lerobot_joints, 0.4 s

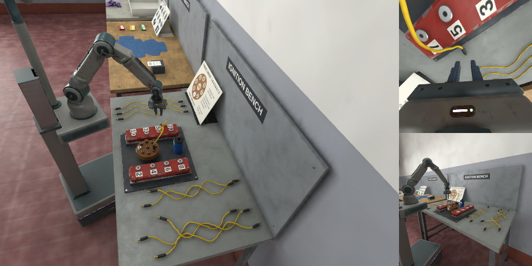R joints 45 31 13 113 1 35 -77, 459 -245 143, 9 9 -99, -66 75 0, 24. Torso joints 563. Base. Camera -128 -1338 1210, 47 53 -71, 80 -59 9
{"j1.pos": 45.0, "j2.pos": 30.7, "j3.pos": 12.5, "j4.pos": 113.3, "j5.pos": 1.0, "j6.pos": 35.2, "j7.pos": -76.7, "grip.pos": 22, "t1.pos": 562.8, "forward.pos": 0.0, "left.pos": 0.0, "turn_left.pos": 0.0}

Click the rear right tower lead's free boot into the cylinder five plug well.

{"j1.pos": 49.4, "j2.pos": 40.7, "j3.pos": 18.6, "j4.pos": 110.3, "j5.pos": -1.4, "j6.pos": 31.1, "j7.pos": -92.5, "grip.pos": 22, "t1.pos": 563.0, "forward.pos": 0.0, "left.pos": 0.0, "turn_left.pos": 0.0}
